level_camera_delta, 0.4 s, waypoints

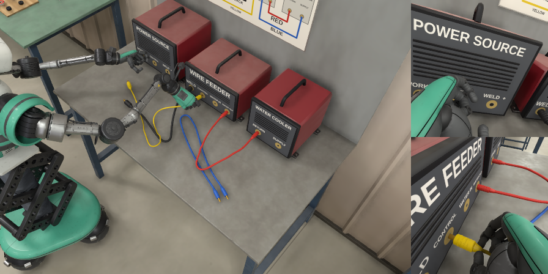R -32 1351 1256, 25 87 43, 74 11 -66, 0, tips 17 35 106, 19 55 109, 7 45 64, -11 43 56, -22 42 51. L -268 1285 1431, 77 57 -28, -44 16 -88, 25, tips 16 -19 107, 17 -74 108, 6 -44 75, -10 -40 66, -22 -39 60. Base. Camera 1398, 1 79 61, 100 -2 0

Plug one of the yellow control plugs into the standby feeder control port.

R502500502500500500499t501510495i502490494m500500500r500500500l501500500 L500500500500500500499t500500500m500500500r500500500l500500500 B500500500
